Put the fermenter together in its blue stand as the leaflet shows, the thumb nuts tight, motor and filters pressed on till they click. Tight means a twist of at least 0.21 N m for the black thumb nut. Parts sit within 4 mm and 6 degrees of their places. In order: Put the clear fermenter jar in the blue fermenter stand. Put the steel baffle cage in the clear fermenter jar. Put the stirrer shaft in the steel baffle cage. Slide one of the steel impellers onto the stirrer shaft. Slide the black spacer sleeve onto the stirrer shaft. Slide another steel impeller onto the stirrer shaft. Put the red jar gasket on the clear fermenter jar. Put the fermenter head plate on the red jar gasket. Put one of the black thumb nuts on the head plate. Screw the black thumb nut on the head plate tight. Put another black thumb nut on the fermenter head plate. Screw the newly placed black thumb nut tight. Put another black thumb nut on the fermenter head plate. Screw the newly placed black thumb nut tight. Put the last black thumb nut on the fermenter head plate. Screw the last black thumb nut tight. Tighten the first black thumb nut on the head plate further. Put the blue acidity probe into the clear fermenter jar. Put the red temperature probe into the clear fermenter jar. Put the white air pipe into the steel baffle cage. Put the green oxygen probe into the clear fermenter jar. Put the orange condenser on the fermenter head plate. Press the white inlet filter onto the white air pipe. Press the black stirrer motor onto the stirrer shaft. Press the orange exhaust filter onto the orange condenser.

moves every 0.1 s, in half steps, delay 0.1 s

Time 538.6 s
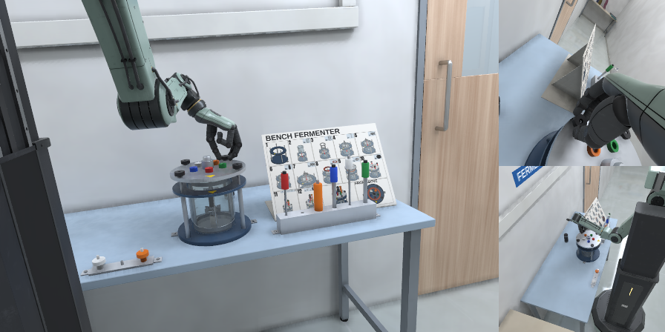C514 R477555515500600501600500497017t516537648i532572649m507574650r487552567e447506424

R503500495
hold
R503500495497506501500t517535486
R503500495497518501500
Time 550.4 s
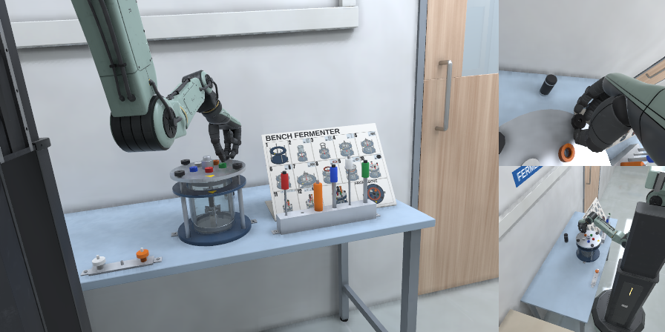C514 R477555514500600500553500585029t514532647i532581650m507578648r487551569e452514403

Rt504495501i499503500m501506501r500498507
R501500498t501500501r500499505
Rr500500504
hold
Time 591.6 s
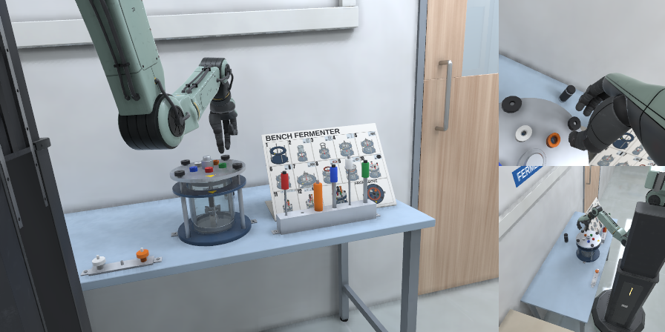C514 R476549513500600499506501600042t519525649i531586650m508587650r487548579e456514404

R500532500
R499518497
hold
hold
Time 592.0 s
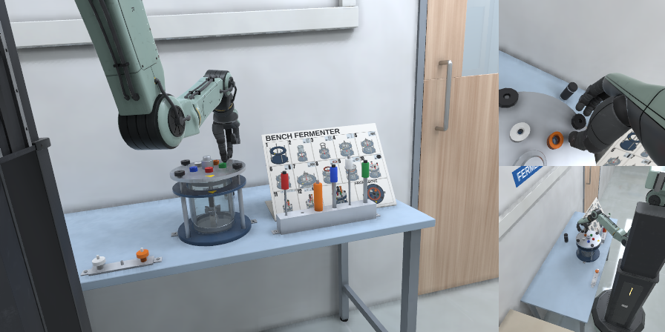C514 R477555515500600500506500600042t519525649i531586650m508587650r487548579e456514403

Rt500502500i500498500m500497500
Rt500504500i500496500m500495500
Ri500496500m500495500
Rt500505500i500496500m500495500
Rt500505500i500496500m500495500
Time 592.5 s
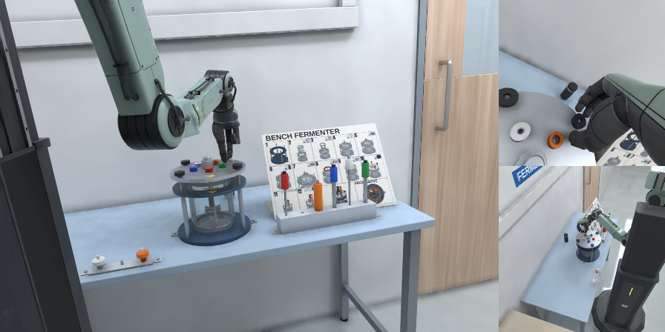C514 R477555514500600500506500600036t519527649i531583650m508583650r487548579e456514403

Rt500505500i500496500m500495500
Rt500505500i500496500m500495500
Rt500505500i500495500m500495500
Rt500506500i500495500m500494500
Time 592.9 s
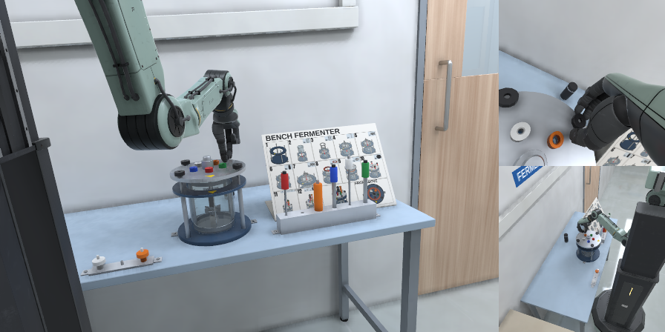C514 R477555514500600500506500600027t519531649i531578650m508577650r487548579e456514403

Rt500506500i500498500m500500499
Rt500505499m500497499
Rt502518494i498493497m499492496r500500498
Rt503529489i498486495m499485494r500500496
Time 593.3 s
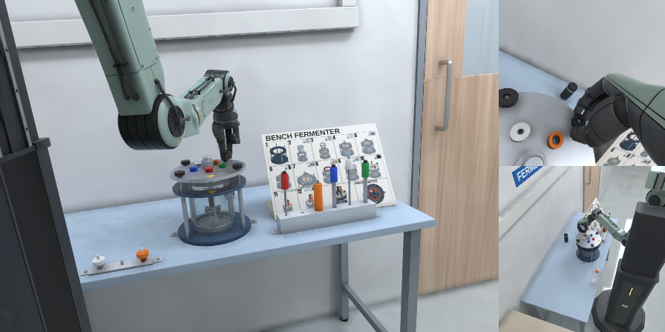C514 R477555514500600500506500600022t519534649i531576650m509575650r487548579e456514403

Rt504533487i497483494m499483492
Rr500500496
Rr500500497
Rr500500497
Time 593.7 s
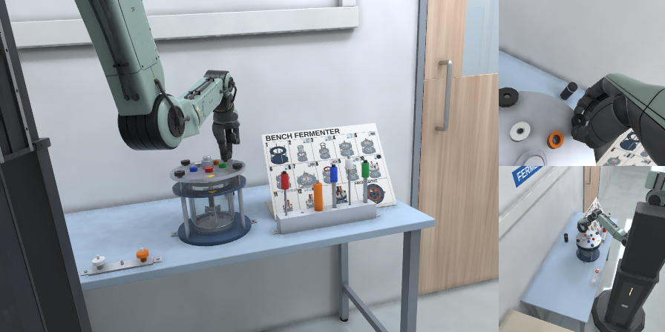C514 R477555514500600500506500600019t519536648i530575649m509574650r487548574e456514403

Rr500501497
hold
Rr500501497
hold
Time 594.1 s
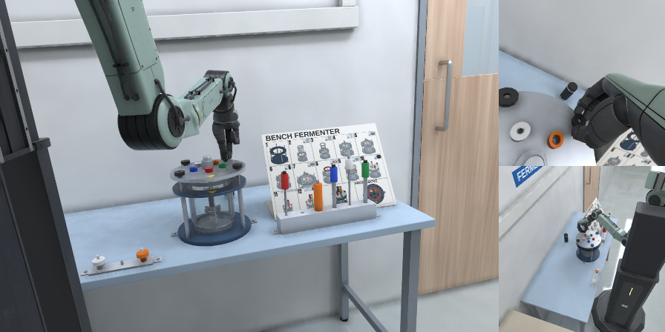C514 R477555514500600500506500600019t519536648i530575649m509574650r487549571e456514403

Rr500501497
R499500502500506500500
R499500502500526500500
R500500500500542500500t505532488r500502499
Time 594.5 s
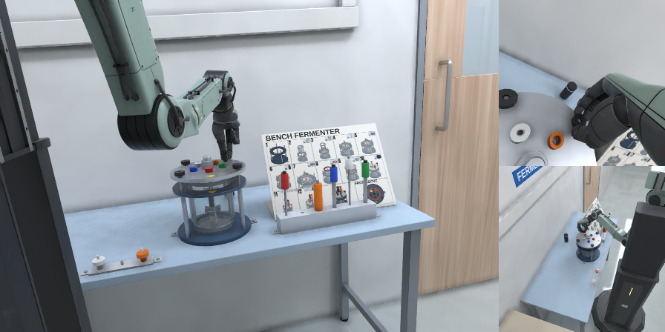C514 R477555514500600500511500599019t518536648i530575649m509574650r487550568e455514403

R500500500500548500500
R500500500500540500500t509532488i498485495m498482492
R503500499501522498500t512532488i498486495
R503500499
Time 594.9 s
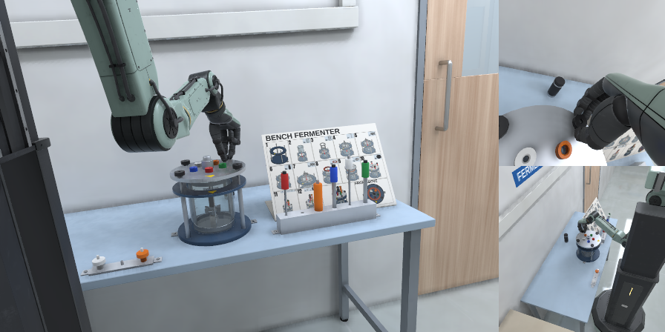C514 R477555515500600501540500592018t512536648i531572649m509575650r487552567e453514402

R503500499498502499500t515533488
hold
hold
R503500499500522500500t516533487m498480491
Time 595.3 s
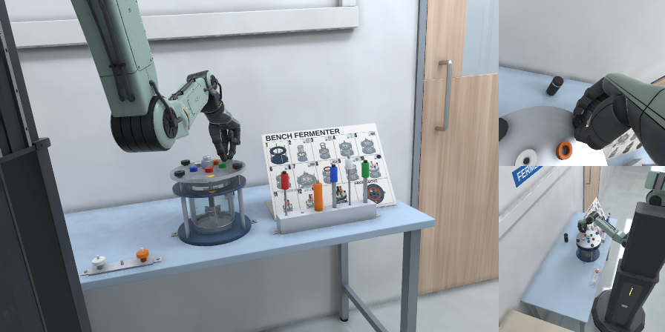C514 R477555515500600500541500591018t513536648i531572649m509575650r487552567e453514402

R503500499500542500500
R502500501500548500500t517533487
R502500501500546500500
R503500499498530499500
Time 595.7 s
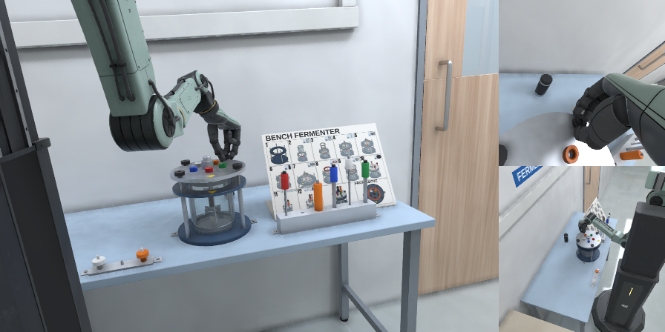C514 R477555515500600501565499576017t515537648i532572649m508574650r487552567e451514404

hold
Rt517533487
hold
R504500498500504500500
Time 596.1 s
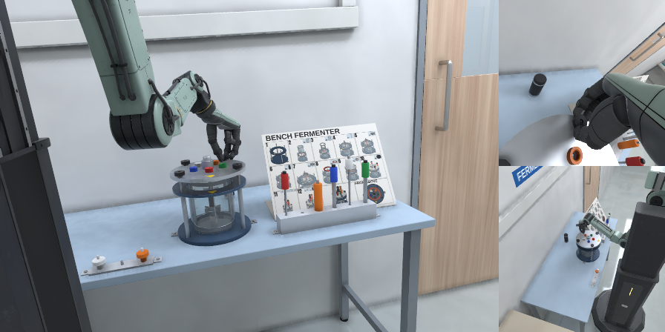C514 R477555515500600500570500571016t515537648i532571649m508574650r487552567e451514405

R504500498500516500500
R504500498499526502500
R505500499499522502500t518533487i496487495
R506500497498510499500
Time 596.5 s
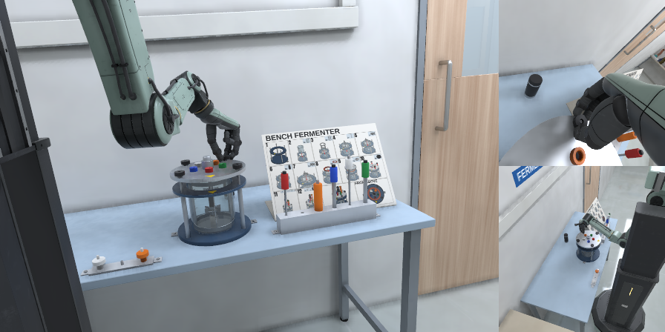C514 R476555515500600501577500563017t515537648i532571649m508575650r487552567e450513407

hold
Rt520534487
Rt514526492i497491497m499484494
Rt506509498i499497499m500494498
Rt500499500i500501500m500501500
hold
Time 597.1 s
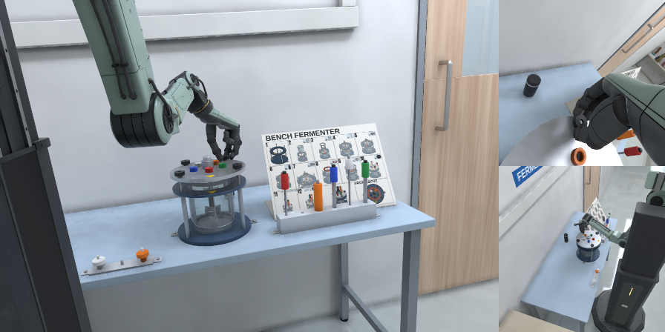C514 R476555515500600500578499562018t514536648i532570649m508576650r487552567e450513408

Rt501500500i500501500m500501500
Rt501500500i499500500m500501500
R501502498t500499499i499502499m500503500
Rt501495500i499507500m500506500r500498504
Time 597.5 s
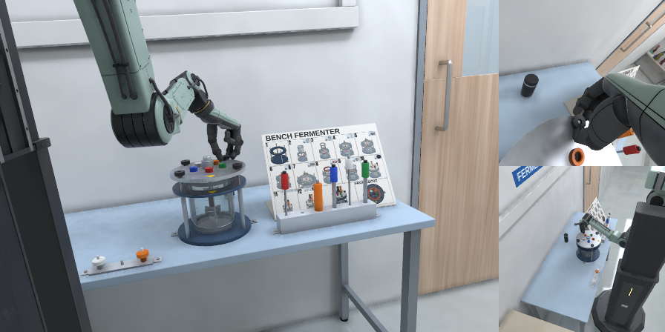C514 R477555515500600500579500561023t515533648i533574649m508577650r487552567e450513408

R498502499t503491500i500512500m500509500r500497507
Rt505490501i499512501m500510500r500497508
Rt505491500i499506500m500505499r500498507
Rt504494500i499502500r500499505
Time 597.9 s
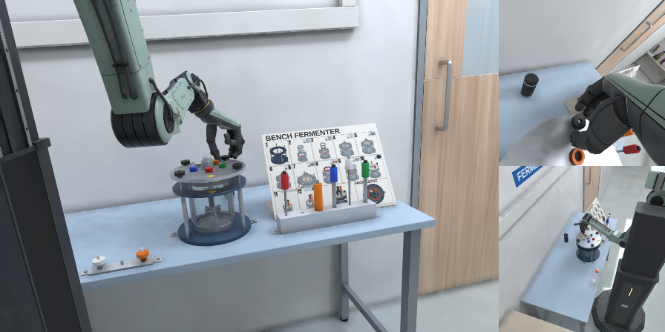C514 R477555514500600500579500561042t518525648i531586650m508587650r487549575e450513408

Rt503497500m500499500r500500504
R500500500
Rt501500501
Rt500502501
R500498500
R500480500t500503500
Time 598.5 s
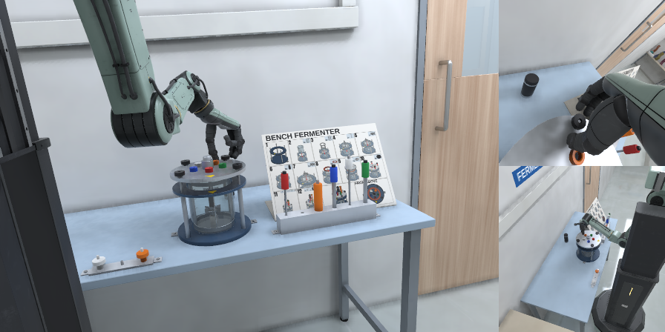C514 R477555514500600500579500561046t521522649i531587649m508587650r487549579e450513408

R504460500500502500500t499503500
R523460492500512500500t498502500
R544472484500524500500
R559488478500530500500
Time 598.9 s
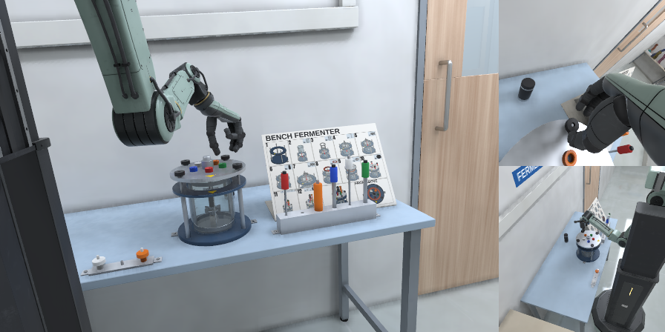C514 R479549514500600500581500558042t521525649i531587649m508587650r487549580e450512409

R566500478500534500500
R567504476500536500500
R566502478498534499500
R566502478498534499500
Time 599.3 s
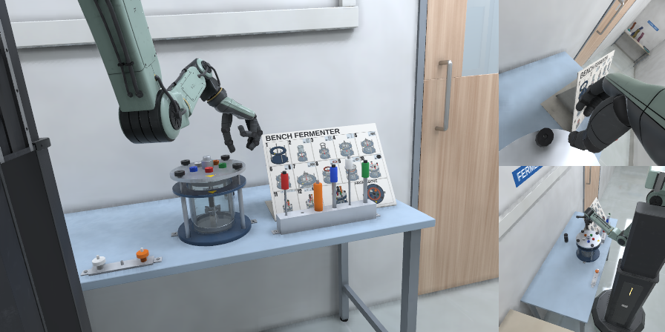C514 R493548509499600501594500535042t520525649i531587649m508587650r487549580e453512411

R567504476498536499500
R567504476501534498500
R567504476501534498500
R567504476498534499500
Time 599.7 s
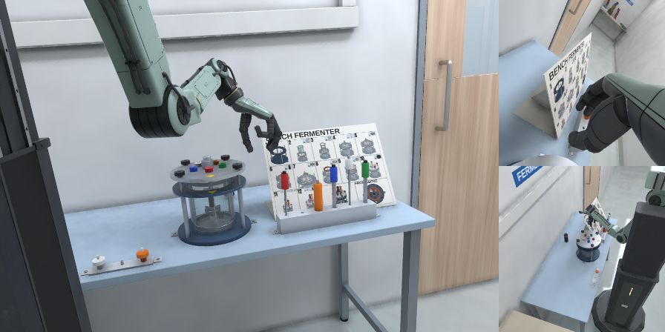C514 R508549504500600501600500509042t520525649i531587649m508587650r487549580e457510415

R566502478498536499500
R566502478498536499500
R566502478498534499500
R567504476500534500500
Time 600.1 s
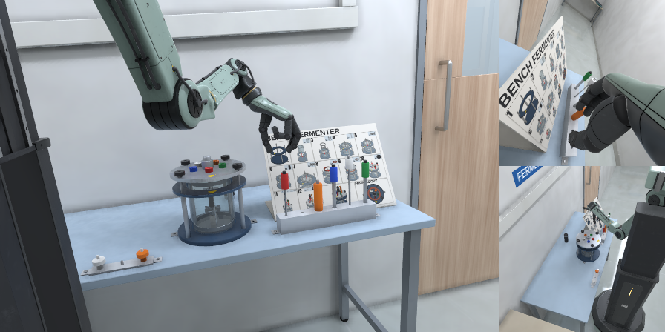C514 R523549499500600500598500482042t520525649i531587649m508587650r487549580e463507420

R566504473501534498500
R567502476499534497500
R566502478498534499500
R566504478500534500500
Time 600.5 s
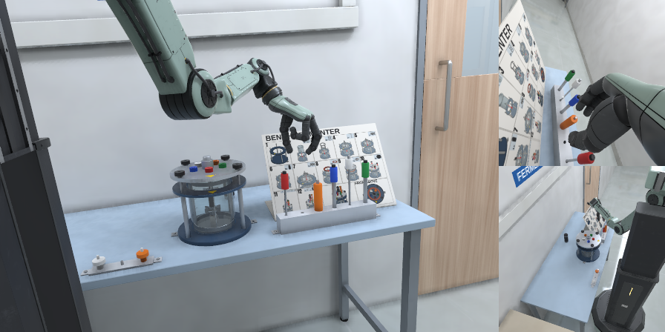C514 R538550493500600500590500457042t520525649i531587649m508587650r487549580e471502426

R564504477500534500500
R561502477500534500500
R558502480498530499500
R544502484498522499500
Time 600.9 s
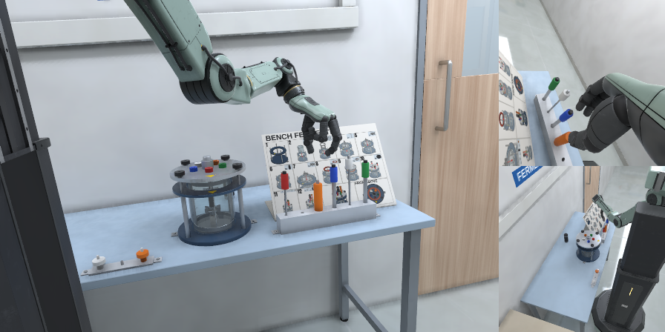C514 R552551489499600500575501434042t520525649i531587649m508587650r487549580e481495432

R529500489501516498500
R515500495
R504498498
hold
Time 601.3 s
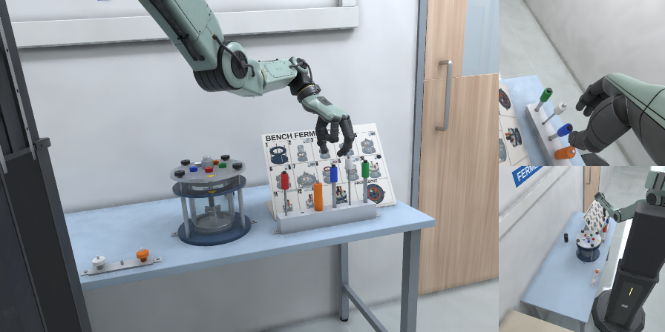C514 R560552486500600500566500425042t520525649i531587649m508587650r487549580e487490435

hold
Rt500503500m500498500
Rt500506500i500497501m500495500
Rm500495500
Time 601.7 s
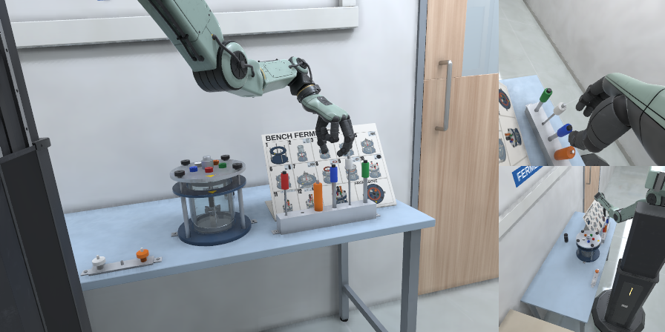C514 R560552486500600500567500425040t520527649i531587649m508586650r487549580e487490435

Ri500496500
Rt500503499i500499499
Rt500500499i500497500
R500502500
R500516500t500499500
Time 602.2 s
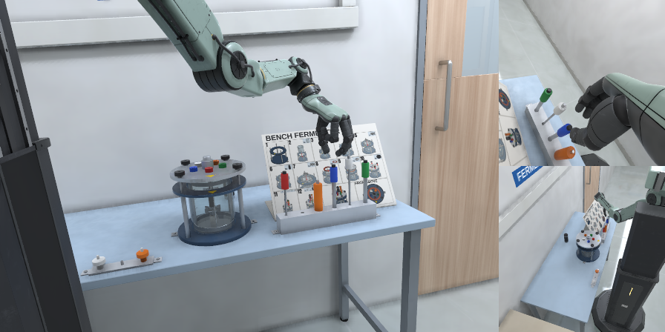C514 R560552486500600500567500425031t520532648i531582650m508581650r487549580e487490435

R500530500
R500538500
R500544500
R500544500
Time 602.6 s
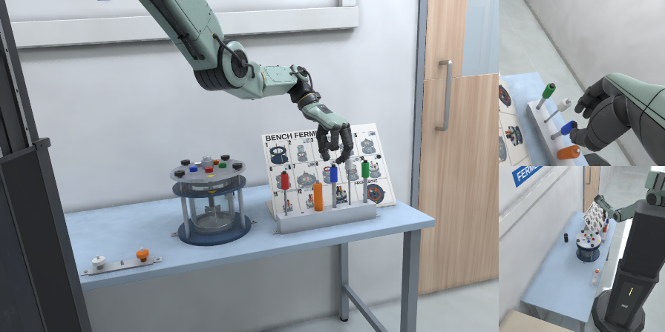C514 R560559486500600500567500425031t520531648i531581650m508581650r487549580e487490435

R500540500
R500532500500502500500
R498524499
R500512500
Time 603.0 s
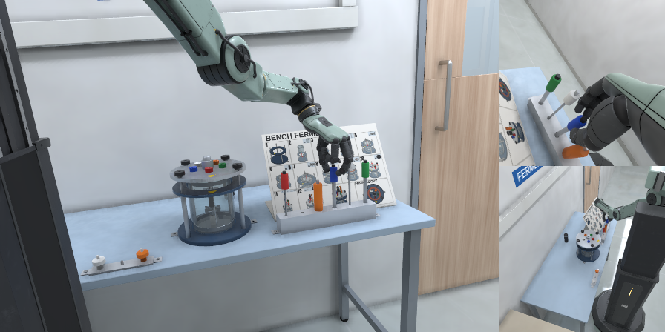C514 R560567486500600500566500425031t520531648i531581650m508581650r487549580e489487438

hold
R500498500
hold
Ri500497500m500498500
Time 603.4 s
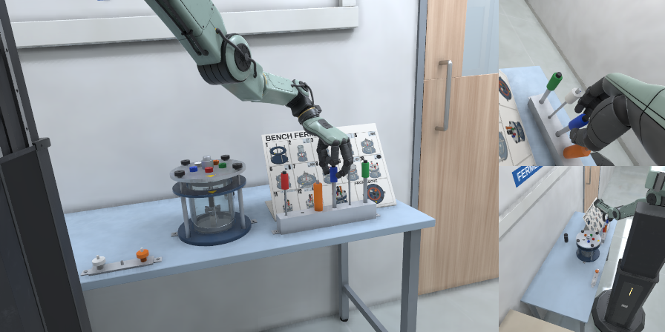C514 R559568486500600500566500425031t520531648i531581650m508581650r487549580e489487438

Rt500504501i500494500m500495500
Ri500494500m500495500
Rt500504500i500494500m500495500
Rt500506500i500494500m500495500
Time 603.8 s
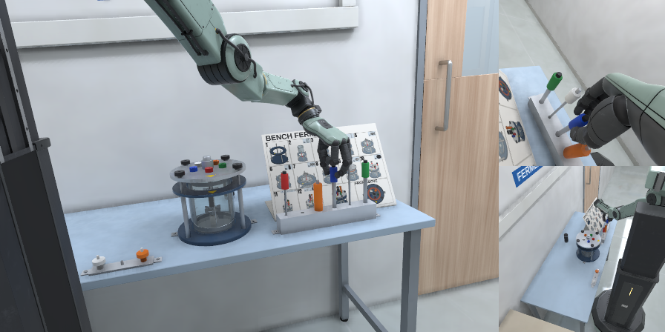C514 R559568486500600500566500425022t520534649i531575650m508577650r487549580e489487438

Rt500506500i500494500m500495500
Ri500494500m500495500
Rt500500499i500499500m500498500
Rt500509497i499495498m500497498r500500499
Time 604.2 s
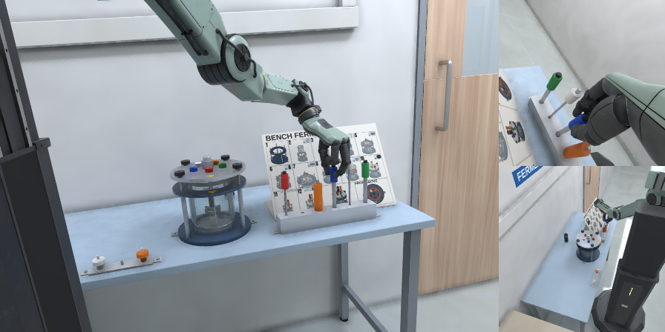C514 R559568486500600500566500425014t520537650i531570651m508572650r487549580e489487438

Rt501518495i498492497m500494497r500500496
Rt502524493i498489496m500491496
Rt503522493r500500496
Ri498488496m499490496r500500497
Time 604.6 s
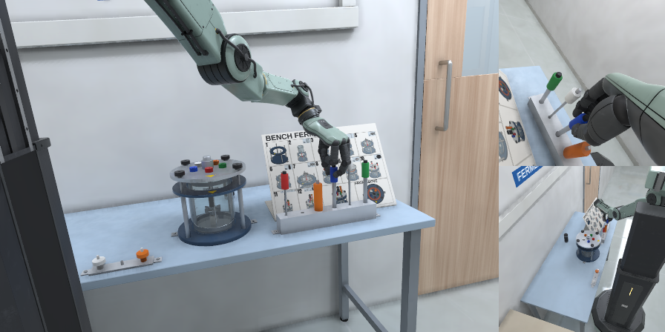C514 R559568486500600500566500425011t519540649i531570650m508572650r487549576e489487438

Rr500500497
Rr500501497
hold
Ri497489496r500501497
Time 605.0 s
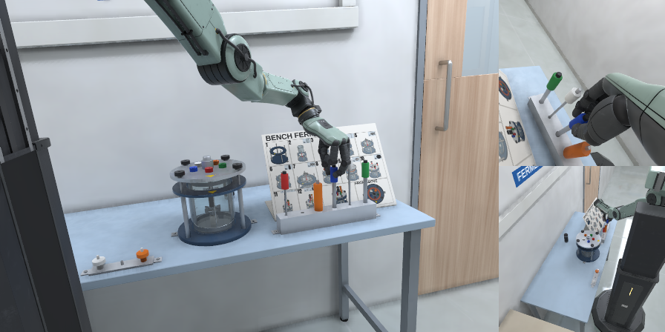C514 R559568486500600500566500425011t520540649i532569650m508571650r487549572e489487438

hold
R500496500r500501497
R500482500
R500466500
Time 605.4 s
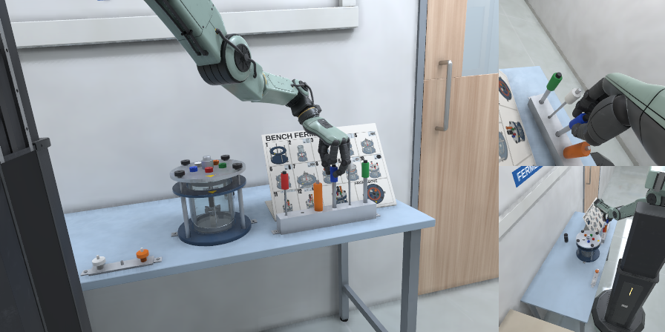C514 R560567486500600500566500425011t520540649i532569650m508571650r487550569e489487438

R500444500r500501499
R497428501500498500500
R485430510500488500500
R471444518499476502500
